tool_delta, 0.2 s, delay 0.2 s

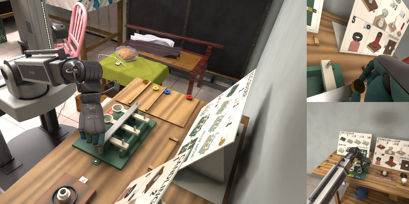R -124 585 522, 0 100 0, 25 0 -97, 4, tips 17 30 104, 18 66 105, 7 33 80, -8 30 72, -17 31 63. Base. Camera 658, 6 61 79, 100 -9 0

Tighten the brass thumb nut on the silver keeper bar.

R503494501500500535496t502517491i504481489m500499494r500498494l501499496 B500500500
